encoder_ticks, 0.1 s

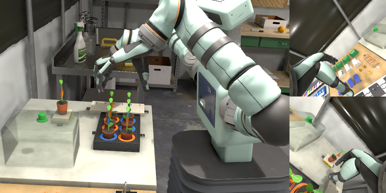R joints 66 97 -46 132 93 -87 96, 453 -314 221, 5 -1 -100, 98 -19 5, 16, tips 12 19 106, 12 61 107, 5 36 68. L joints 111 97 -56 113 139 -116 84, 411 303 433, -1 0 -100, -100 0 1, 81, tips 13 10 103, 18 -89 104, 3 -90 105. Torso joints 241. Base. Camera 469 969 704, -14 -91 -40, -99 13 7
2795,3152,1521,3550,3105,1054,3140,16,12,19,106,12,61,107,5,36,68,3314,3151,1411,3332,3631,730,3004,81,13,10,103,18,-89,104,3,-90,105,241,0,0,2048

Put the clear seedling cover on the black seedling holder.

2795,3154,1522,3551,3105,1055,3140,72,13,-9,104,16,87,105,3,77,105,3315,3152,1412,3333,3633,730,3004,81,13,10,103,18,-89,104,3,-90,105,241,0,0,2048
